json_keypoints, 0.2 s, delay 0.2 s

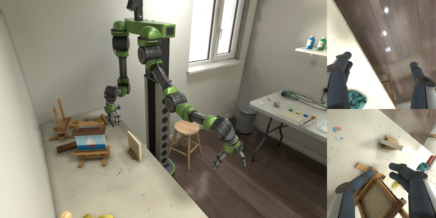R 333 152 178, 2 62 -79, -38 73 56, 34, tips 0 -26 146, 12 25 146, -12 25 147. L 40 919 246, 0 4 -100, -88 48 2, 126, tips 0 75 145, 12 -74 147, -12 -74 147. Base. Camera 736 1346 955, -50 -73 -47, -83 56 1
{"right": {"points": [330.3, 78.0, 272.2, 343.6, 132.2, 162.6, 323.0, 171.6, 192.7], "thumb": [0.0, -26.0, 145.7], "index": [11.5, 24.9, 146.4], "middle": [-11.5, 24.5, 146.5]}, "left": {"points": [40.5, 914.8, 365.6, -23.9, 954.2, 247.1, 104.5, 884.5, 244.3], "thumb": [0.0, 75.2, 145.4], "index": [11.5, -74.1, 146.5], "middle": [-11.5, -74.1, 146.5]}, "base": [0.0, 0.0, 0.000]}

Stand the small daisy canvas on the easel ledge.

{"right": {"points": [333.1, 150.4, 293.0, 340.6, 185.1, 175.2, 300.1, 215.9, 194.2], "thumb": [0.0, -26.5, 145.4], "index": [11.5, 25.5, 146.2], "middle": [-11.5, 25.1, 146.3]}, "left": {"points": [40.5, 915.0, 365.6, -23.9, 954.2, 247.0, 104.5, 884.5, 244.3]}, "base": [0.0, -0.2, 0.000]}
